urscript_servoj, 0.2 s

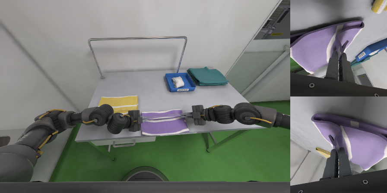R joints 70 69 -99 121 -21 -4 21, 465 -244 863, 36 68 -64, -83 -7 -55, 4. L joints 53 30 -79 128 -41 -53 45, 441 1 862, 47 -61 -64, 83 6 56, 4. Torso joints 708. Base. Head 0 47. Camera 130 -1 1404, 68 0 -73, 0 -100 0
servoj([1.2139, 1.2087, -1.7209, 2.1178, -0.3600, -0.0624, 0.3581]) # right
rq_move(246) # right
servoj([0.9305, 0.5267, -1.3782, 2.2306, -0.7158, -0.9226, 0.7885]) # left
rq_move(245) # left
set_torso([0.708])
set_base([0.000, 0.000, 0.0000])
set_head([-0.0012, 0.8217])

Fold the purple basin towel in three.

servoj([1.0964, 1.2450, -1.7427, 2.1322, -0.1889, -0.0708, 0.1884]) # right
rq_move(255) # right
servoj([0.7015, 0.5623, -1.3274, 2.2457, -0.3855, -0.9767, 0.3035]) # left
rq_move(255) # left
set_head([-0.0031, 0.8221])
